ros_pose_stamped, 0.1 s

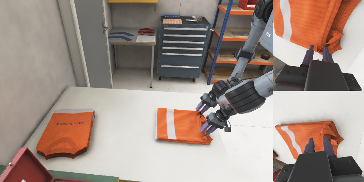R 302 -95 73, 42 -1 -91, -91 1 -42, 29. L 306 87 73, 42 0 -91, -91 1 -42, 30. Base. Camera 637 830 869, 8 -81 -58, -100 -9 0
right_pose: {position: {x: 0.3018, y: -0.0953, z: 0.0725}, orientation: {x: -0.686, y: 0.695, z: -0.154, w: 0.151}}
right_gripper: {position: 0.0292}
left_pose: {position: {x: 0.3060, y: 0.0869, z: 0.0726}, orientation: {x: -0.687, y: 0.694, z: -0.152, w: 0.152}}
left_gripper: {position: 0.0298}
base: {forward: 0.0000, left: 0.0000, turn_left: 0.000}

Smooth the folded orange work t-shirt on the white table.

right_pose: {position: {x: 0.3128, y: -0.0955, z: 0.0741}, orientation: {x: -0.695, y: 0.704, z: -0.103, w: 0.102}}
right_gripper: {position: 0.0274}
left_pose: {position: {x: 0.3170, y: 0.0867, z: 0.0742}, orientation: {x: -0.696, y: 0.704, z: -0.101, w: 0.103}}
left_gripper: {position: 0.0268}
base: {forward: -0.0002, left: 0.0000, turn_left: 0.000}
